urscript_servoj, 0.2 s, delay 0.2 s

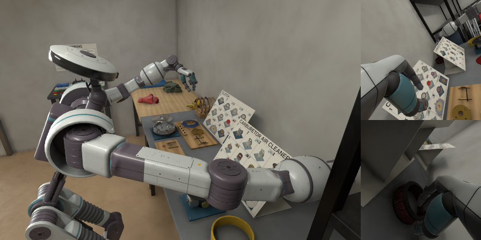R joints 111 40 -90 40 -41 66 70, 970 -393 74, 40 11 -91, 2 99 13, 40, tips 22 27 153, 33 88 155, 9 88 154. L joints 85 65 -29 83 118 -78 -48, 748 447 309, 18 -34 -92, -44 81 -39, 12, tips 22 -35 153, 23 -81 155, 9 -54 92. Torso joints 421. Base. Camera 166 -925 774, 31 85 -43, 94 -35 -1
servoj([1.9444, 0.7018, -1.5677, 0.6917, -0.7213, 1.1569, 1.2219]) # right
rq_move(169) # right
set_thumb([0.022, 0.027, 0.153]) # right
set_index([0.033, 0.088, 0.155]) # right
set_middle([0.009, 0.088, 0.154]) # right
servoj([1.4845, 1.1334, -0.5072, 1.4562, 2.0532, -1.3553, -0.8397]) # left
rq_move(229) # left
set_thumb([0.022, -0.035, 0.153]) # left
set_index([0.023, -0.081, 0.155]) # left
set_middle([0.009, -0.054, 0.092]) # left
set_torso([0.421])
set_base([0.000, 0.000, 0.0000])

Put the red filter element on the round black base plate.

servoj([1.8993, 0.6783, -1.5518, 0.6439, -0.7111, 1.1596, 1.1688]) # right
rq_move(228) # left
set_base([0.000, 0.000, -0.0002])
